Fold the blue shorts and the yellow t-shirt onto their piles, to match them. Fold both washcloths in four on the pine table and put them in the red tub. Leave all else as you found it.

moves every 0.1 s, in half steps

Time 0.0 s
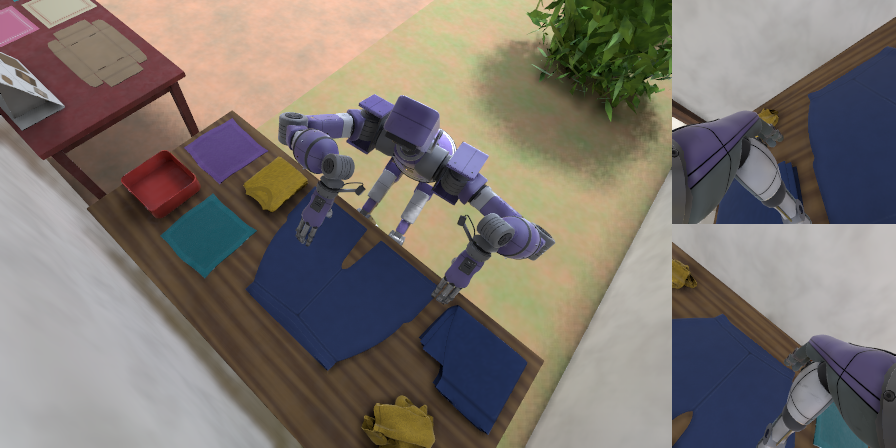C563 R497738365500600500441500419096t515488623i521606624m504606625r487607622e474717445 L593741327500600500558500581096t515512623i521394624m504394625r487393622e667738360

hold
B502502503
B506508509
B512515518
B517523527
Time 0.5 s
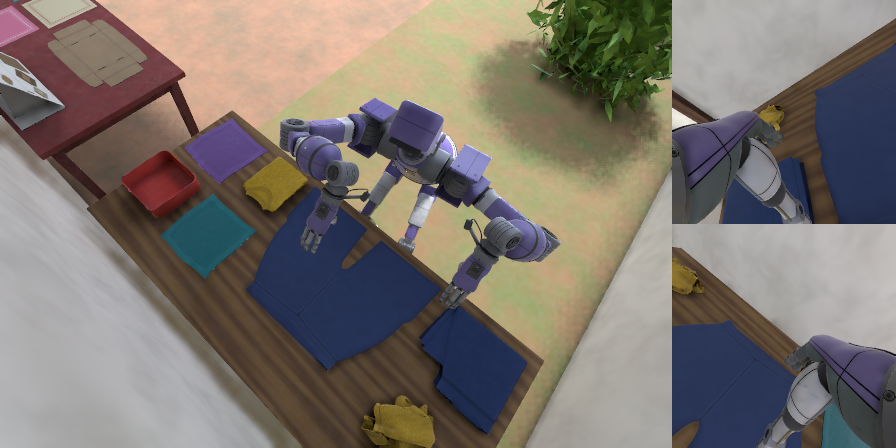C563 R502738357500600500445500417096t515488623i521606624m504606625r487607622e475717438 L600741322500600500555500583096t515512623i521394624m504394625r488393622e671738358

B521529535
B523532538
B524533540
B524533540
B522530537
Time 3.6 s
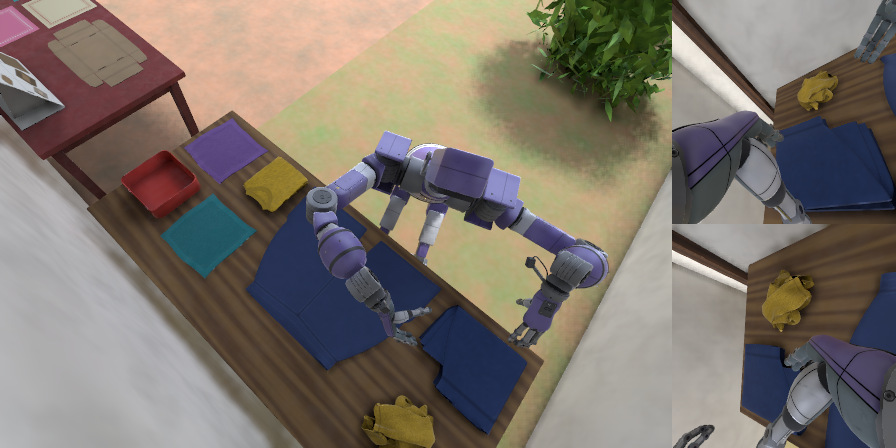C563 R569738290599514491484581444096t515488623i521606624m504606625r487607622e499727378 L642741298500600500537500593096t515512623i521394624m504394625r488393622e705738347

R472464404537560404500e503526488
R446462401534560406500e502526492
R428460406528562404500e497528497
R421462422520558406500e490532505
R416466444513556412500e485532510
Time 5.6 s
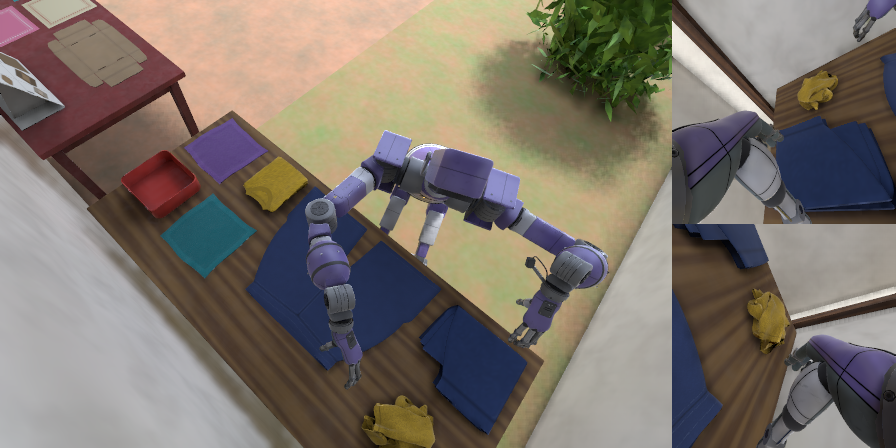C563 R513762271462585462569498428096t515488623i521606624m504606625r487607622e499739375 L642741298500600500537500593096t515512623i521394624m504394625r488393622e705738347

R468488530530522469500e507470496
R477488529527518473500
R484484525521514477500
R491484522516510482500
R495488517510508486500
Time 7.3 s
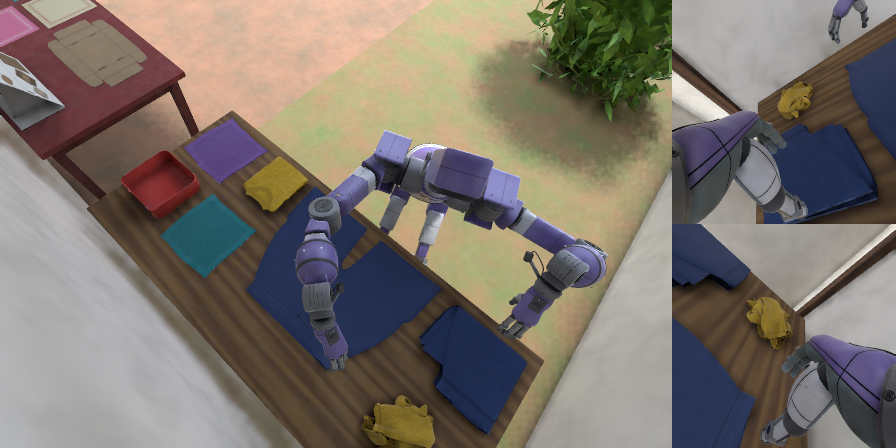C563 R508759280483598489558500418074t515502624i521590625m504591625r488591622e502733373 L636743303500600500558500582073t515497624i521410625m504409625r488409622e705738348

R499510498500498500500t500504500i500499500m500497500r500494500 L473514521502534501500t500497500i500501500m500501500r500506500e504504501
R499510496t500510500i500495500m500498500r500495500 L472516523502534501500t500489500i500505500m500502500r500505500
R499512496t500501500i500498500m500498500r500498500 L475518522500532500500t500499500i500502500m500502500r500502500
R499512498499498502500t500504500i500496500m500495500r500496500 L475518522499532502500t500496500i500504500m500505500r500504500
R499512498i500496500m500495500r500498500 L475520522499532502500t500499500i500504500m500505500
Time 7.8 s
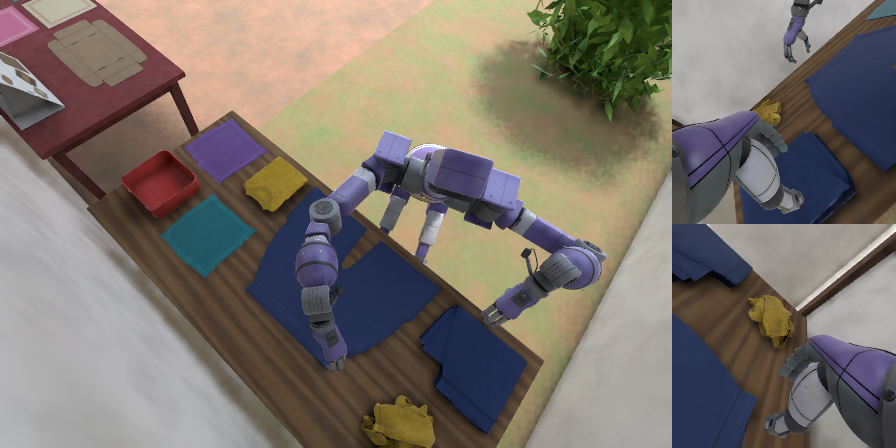C563 R508763279483598488559501419057t515511624i521583626m504584625r488582622e503735373 L628748309500600500580500560057t515488624i521417626m504416625r488417622e705740348

R499514498t500511499i500494499m500498499 L475522522500532500500t500490499i500505499m500502499
R501516496500498500500t500501500i500499500m500498500 L475522522502532501500t501479497i500512499m500505499
R501516496t500507500i500496500m500497500 L474522524502534501500t500498500i500502500m500502500
R499514496t500496500i500501500m500499500 L475522522500532500500t500508501i500497501m500501501
R499514498500498500500 L475524522500532500500m500499501
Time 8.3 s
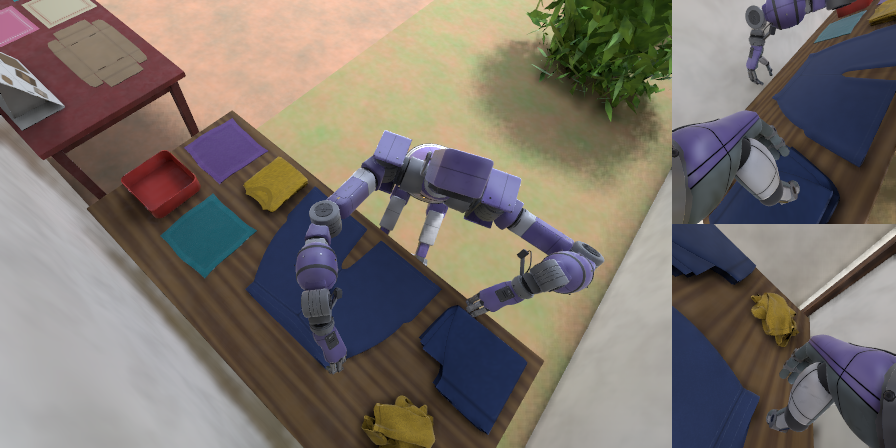C563 R508767278483598488560501420046t515518624i521578625m504579625r488581622e503737372 L621754315500600500595500532043t515480624i521423625m504420625r488419622e704742346

R501516498i500502500m500501500 L475526522500532500500i500497500
R501518496e500502500 L475528522500534500500
R499518496500498500500 L477528522500534500500
R499516496 L477530522502532501500
R501520496500498500500 L477532522502532501500
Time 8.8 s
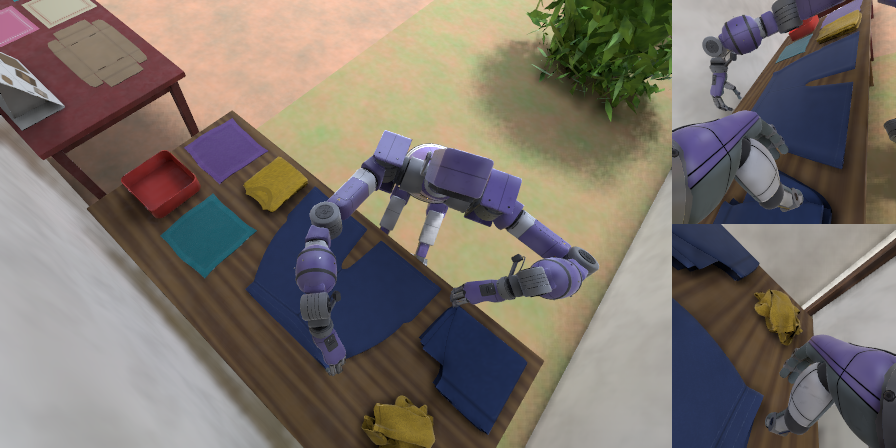C563 R508771277483598488561501421051t515514624i521580625m504580625r488581622e503738372 L615761321500600500600500501052t515487625i521420625m504420626r488419622e701745342

R501520496500498500500 L477534520500532500500e486510485
R501522496500498500500 L477538522500532500500e486510485
R501522496500498500500 L479540523500532500500
R499524496500498500500 L479544523500534500500
R499524496500498500500 L479544523500532500500
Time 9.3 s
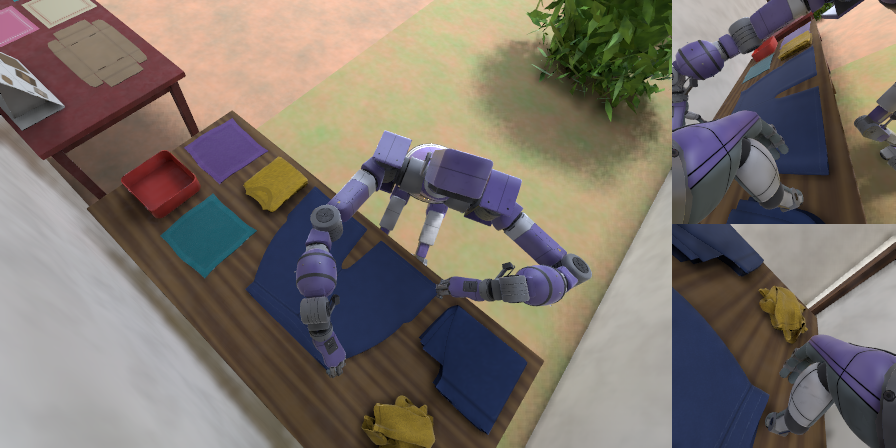C563 R508777276483598487563501422051t515514624i521580625m504580625r488581622e504741371 L608772327500600500596500470052t515487625i521420625m504420626r488419622e696749338

R501528496500498500500 L479548523500532500500
R501528496500498500500 L479548523500532500500
R501526496500498500500 L479550523500534500500
R501526496500498500500 L481550522500532500500
R501522496 L486540519500526500500
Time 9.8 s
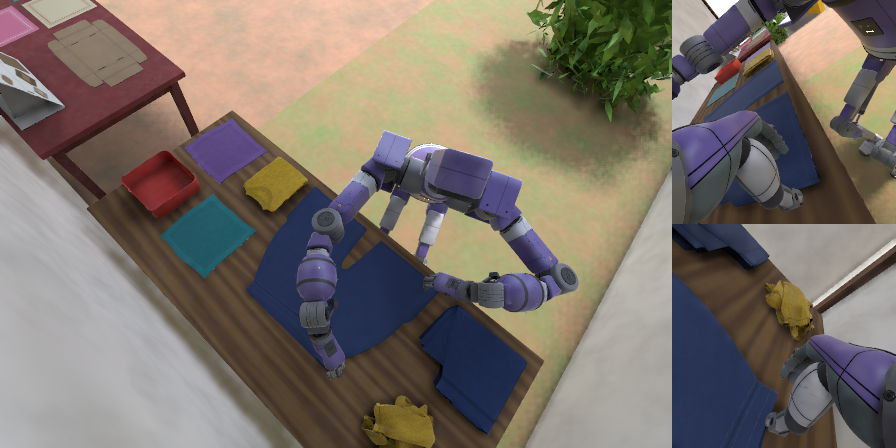C563 R508785275483598487564501423051t515514624i521580625m504580625r488581622e505745370 L603785333500600500582500443052t515487625i521420625m504420626r488419622e689756333

R501514496500498500500 L490528512500518500500
R501506498 L494514507
hold
hold
hold
hold
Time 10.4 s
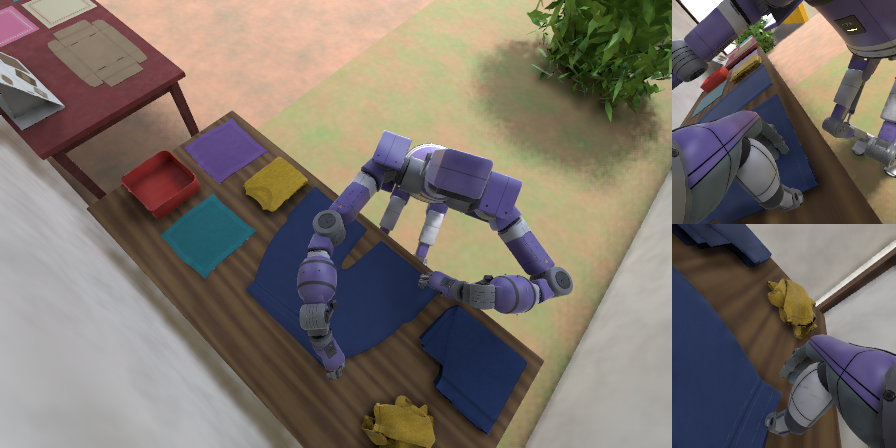C563 R508787274484598487565501424051t515514624i521580625m504580625r488581622e506746369 L601789335500600500577500436052t515487625i521420625m504420626r488419622e687758332

R500504500 L501502498
R500510500 L501506498
R500516500498500499500 L500510500
R502518501 L500510500
R502518501 L500512500
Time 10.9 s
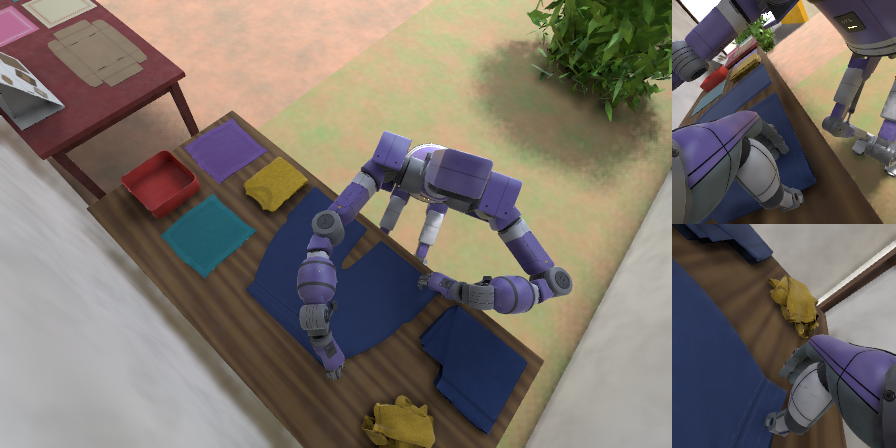C563 R508790274484598486565500424051t515514624i521580625m504580625r488581622e505748370 L601791335500600500577500436052t515487625i521420625m504420626r488419622e687759333

R502518499 L500512500
R501514498 L500510500502500501500
R500510500 L500506500
hold
R500502500
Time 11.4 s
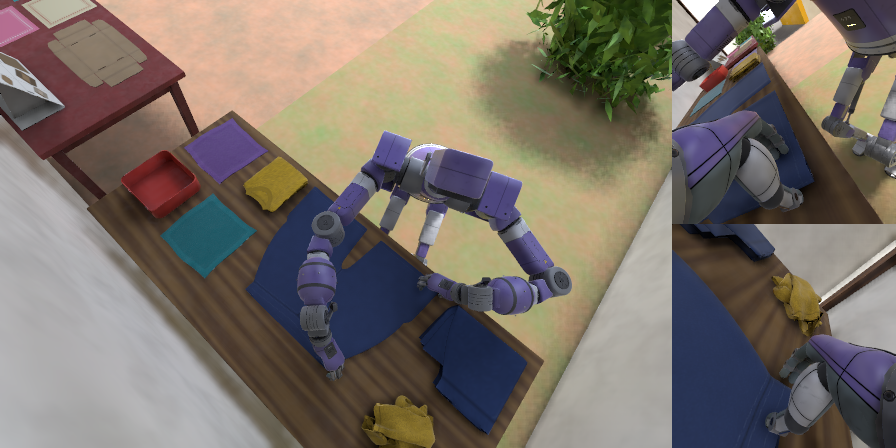C563 R509793274484598486565500424051t515514624i521580625m504580625r488581622e506750370 L601793335500600501577501436052t515487625i521420625m504420626r488419622e688760333

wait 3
R500502500 L500502500
R500506500 L500506500
R501506498 L500506500
R499506498 L500506500
R498506499 L500506500
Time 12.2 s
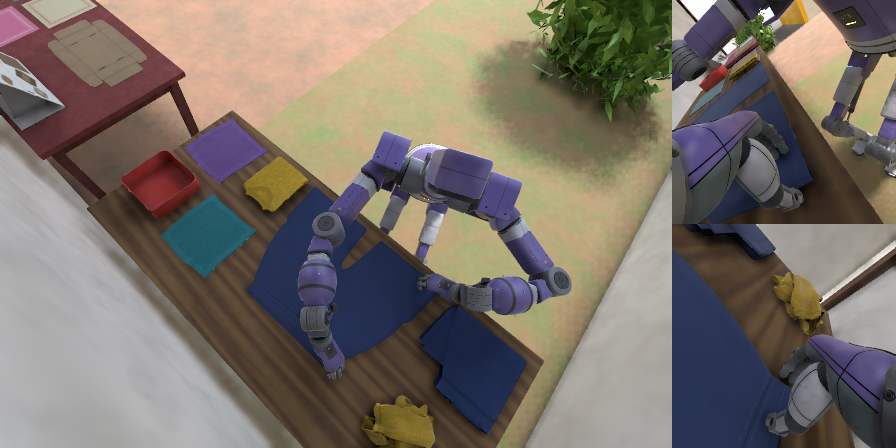C563 R509794274484598486565500424052t515513624i521580625m504580625r488581622e506750370 L601794335500600501577500436052t515487625i521420625m504420626r488419622e688760333

R498508499 L500506500
R498508499
R498508499 L500506500
Lm500499500
R498510499t499500501 Li500499500
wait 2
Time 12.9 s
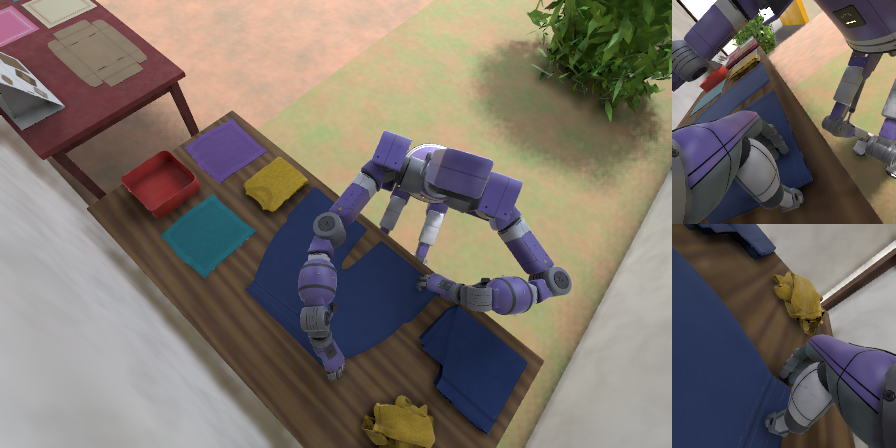C563 R509794274484598486565500424052t515513625i521580625m504580625r488581622e506751369 L601794335499600501577501437052t515487625i521420625m504420625r488419622e688761333

R496510501501500498500i500501500
hold
hold
R498510499 Lm500498501
Rt500502500i500497500m500497500r500497500 Lt500497500i500502501m500502501r500503500
R496510501t500504499i500495500m500495500r500495500 Lt500495499i500505500m500504500r500505500
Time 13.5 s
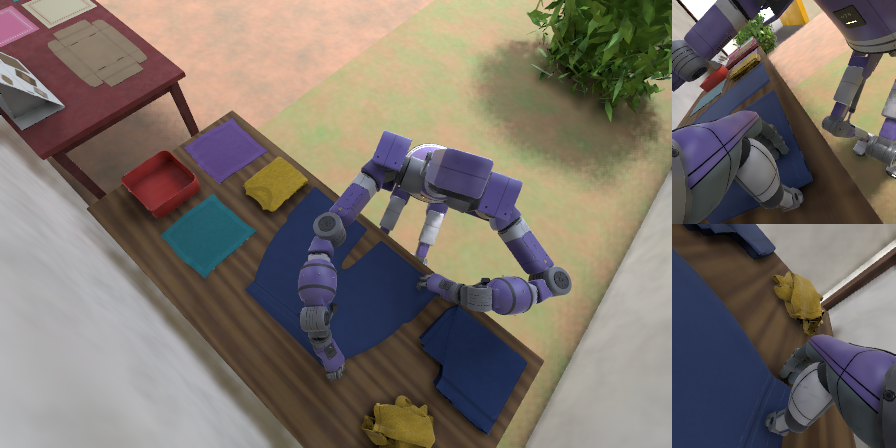C563 R509794274484598487565500424050t515514625i521579625m504579625r488580622e507751369 L601794335499600501577501437050t515486625i521421626m504421625r488421622e688761333

R495508503r500495500 L498506501t500495500m500505500r500505500
R495508503t500505500i500495500m500495500r500495500 L497506503t500495500i500506500m500505500r500505500
R495508503i500495500m500495500r500495500 L497506503i500505500m500505500r500505500
R495508503t500504500r500495500 L498506501t500496500i500505500m500505500r500505500
R495508503t500504500i500495500m500495500r500495500 L498506501t499496500i500506500m500505500r500505500
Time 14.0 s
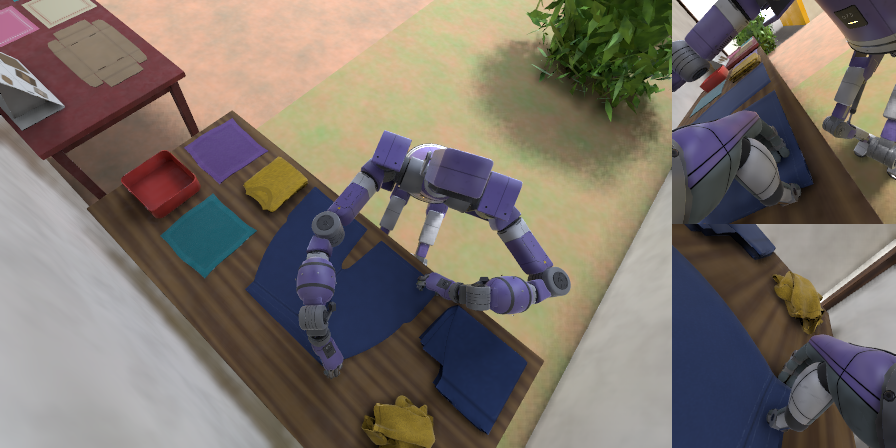C563 R508794275484598486565500424038t515518624i521572625m504571625r488572622e505751370 L600794336499600501577501437038t516480625i521427625m504427625r488429622e687761333

R495510503t500504500i500495500m500495500r500495500 L498506501t499496500m500505500r500505500
R495510503t500504500i500495500r500495500 L498506501t500495500i500505500m500505500r500505500
R495508503t500504500i500495500m500495500r500495500 L498506501t500495500i500506500m500505500r500505500
R495510503t500505500i500495500m500495500r500495500 L498506501t500495500i500506500m500505500r500505500
R494510505i500495500m500495500r500495500 L498506501t500495500i500506500m500505500r500505500
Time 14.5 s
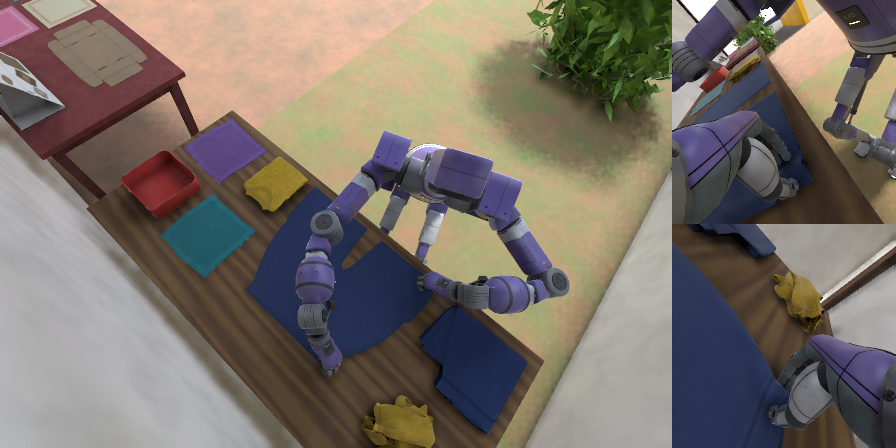C563 R507794276484598486565500424027t515523624i521566626m504564625r488564622e504751371 L599794337499600501577501437025t515473625i521433626m504433625r488436622e686761332

R494510505t500505500i500494500m500495500r500495500 Lt500495500i500507500m500505500r500505500
R495510503t500505500i500494500m500495500r500495500 L499508502t500495500i500507500m500505500r500505500
R495510503t500505500i500494500m500495500r500495500 L498508501t500494500i500507500m500506500r500505500
R495510503t500505500i500493499m500495500r500495500 L498508501t500494500i500503499m500506500r500505500
R495510503t500506500i500493499m500495500r500495500 L499506502t500494500m500506500r500505500
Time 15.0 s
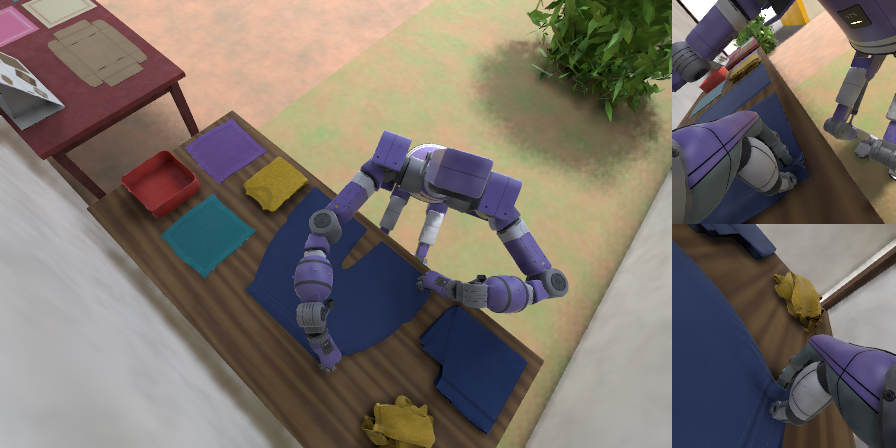C563 R506794277485598486565499424015t515528625i521559626m504557625r488556622e503751372 L598794338499600501577501437011t515466625i521440626m504440626r488444622e686762332

R494510505t500506500i500493499m500495500r500495500 L499506502t500494499m500506499r500505500
Rt500506500i500495500m500495500r500494500 L498506501t500494500m500506500r500505500
R495510503t500506500i500495500m500495500r500494500 L498506501t500494499m500501499r500506500
R495508503t500507500i500494500m500494500r500494500 L498506501t500494499r500505500
Rt500508499i500493498m500494499 Lt500492499
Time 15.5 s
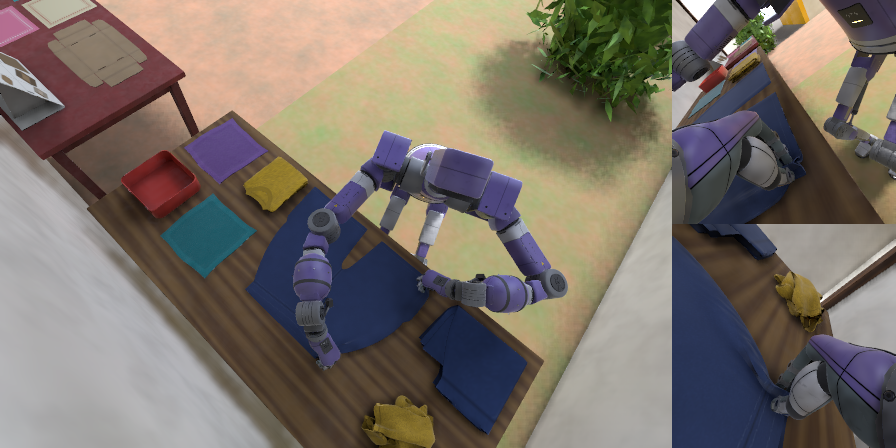C563 R506794278484598486565500424004t515533625i521554627m504550626r488548622e502752373 L597794338499600500577501437004t514461625i521440625m504443625r487451622e685762332

Rt500505499i500495499m500498499
Rt501518494i499489496m500494497 L500506500t501493498i500502500m501501500r500495499
Rt503531488i498483493m501491495 Lt503481492i500510497m501506498r500496499
Rt505539481i498478489m501488493 Lt505470484i499517493m501509496
Rt505539482 Lt505467482i499519492m500510495
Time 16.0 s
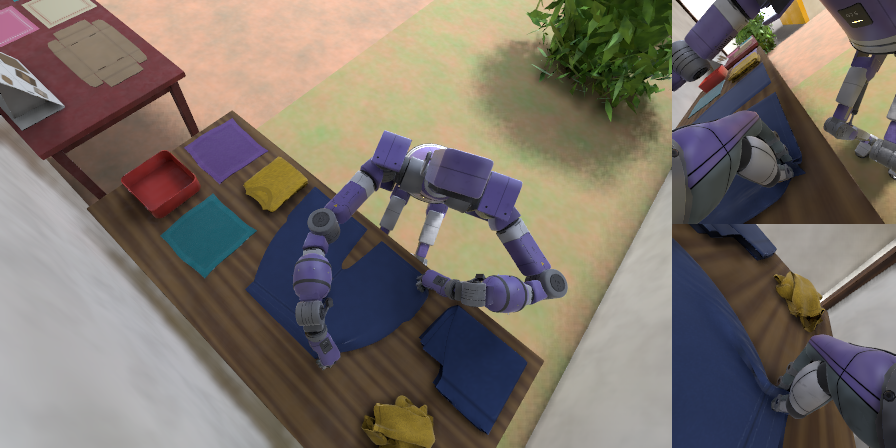C563 R505794278484598486565499424001t515534625i521550626m506550626r488547622e502752373 L597794338499600500577501437000t514456624i520441625m504443625r487447622e685762332

Ri497479490
hold
R498510499 Lm501510496
hold
L500504500
R496502501 L498492501
R495494503 L494478507498502499500
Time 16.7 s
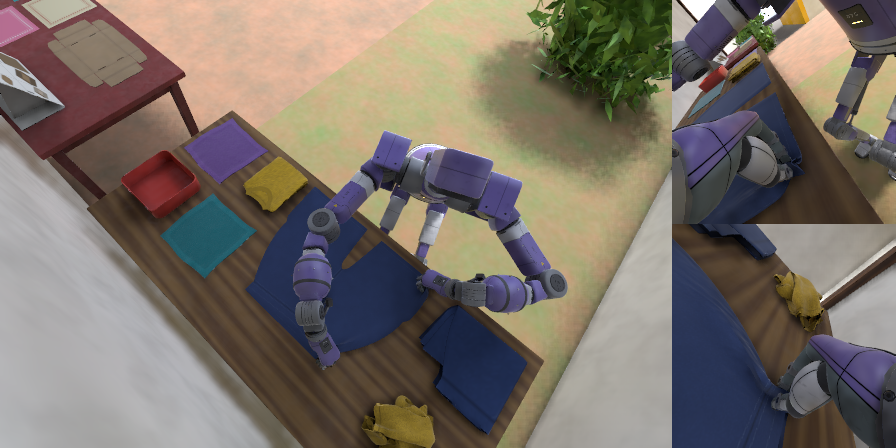C563 R505794278484598486565500424001t515535625i521550626m508551626r488547622e502751373 L597794339500600501577501436000t514456624i519442625m504443625r487447622e685762331

R493484504 L488460511
R492474506 L485446514
R493470508 L483444516
R491472508 L482450518499500498500
R491474508496502499500 L477450520495500496500
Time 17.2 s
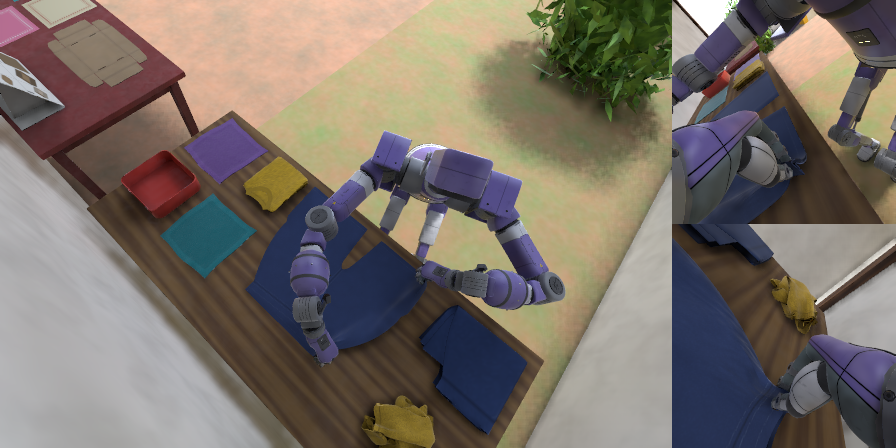C563 R503788279485598486565500424001t515535625i521550626m508551626r488547622e500749375 L593781342500600499577499436000t514456624i520442625m504443625r487447622e678757327

R491478510492502498500 L477452522492500498500e463468478
R488478511493502496500 L474450524492500498500
R491478510493504496500 L474452524493500496500
R491480510493504496500 L472454525493500496500
R488480511493504496500 L469456528492502498500
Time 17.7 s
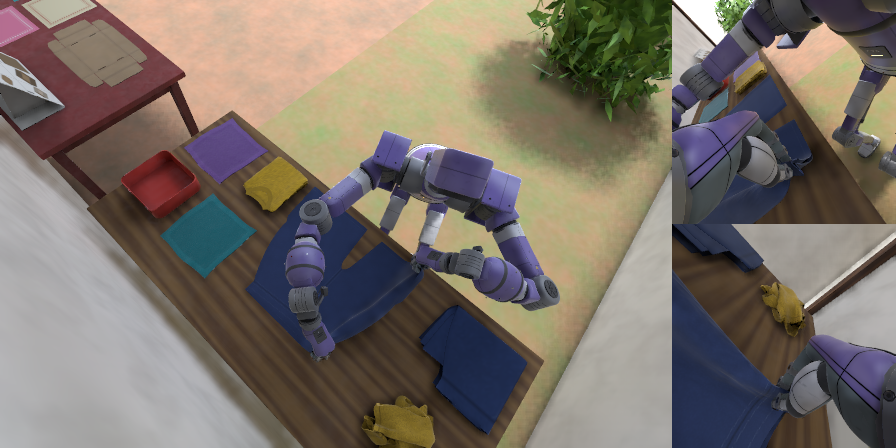C563 R501782282487597480562492422001t515535625i521550626m508551627r488547622e495749380 L586767348504600492576492436000t514456624i520442625m504443625r487447622e666748321

R486482513493502496500 L468458530492502498500
R486482513493502496500 L466458530492500498500
R488484511493504496500 L464460529493500496500
R488486511493504496500 L464462531493500496500
R488492511494502498500t504537482 L469470526492500498500
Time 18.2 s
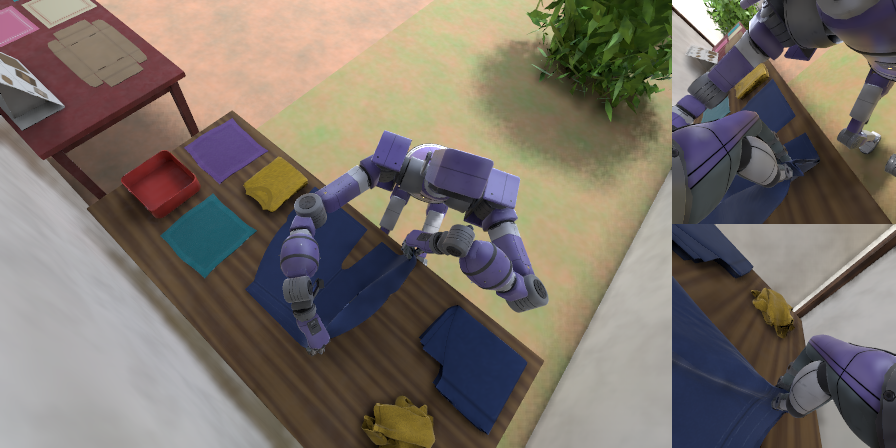C563 R497777285490596474559485421001t515535625i521550626m508551627r488547622e490749386 L577756357507599484576485436000t514456624i520442625m504443625r487447622e649737317

R491494508496502499500 L480482519
L491490510498500499500
hold
L500500500
hold
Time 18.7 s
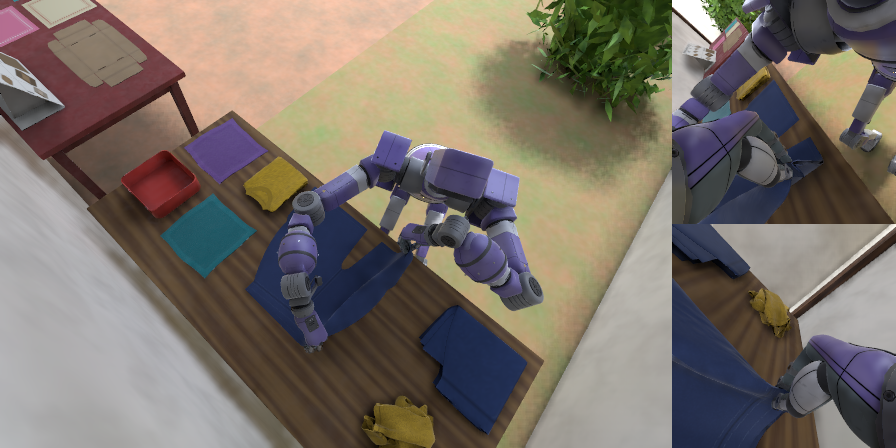C563 R496776286490596472558483421001t515535625i521550626m508551627r488547622e489750388 L574754359508598482575482437000t514456624i520442625m504443625r487447622e644734318

hold
hold
hold
hold
hold
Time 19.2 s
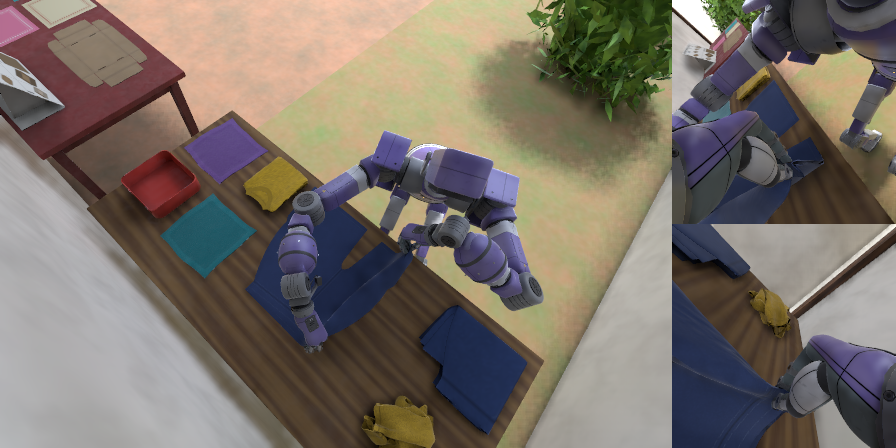C563 R496776286490596473558483421001t515535625i521550626m508551627r488547622e489750388 L574754359508598482575483437000t514456624i520442625m504443625r487447622e644734318

hold
hold
hold
hold
hold
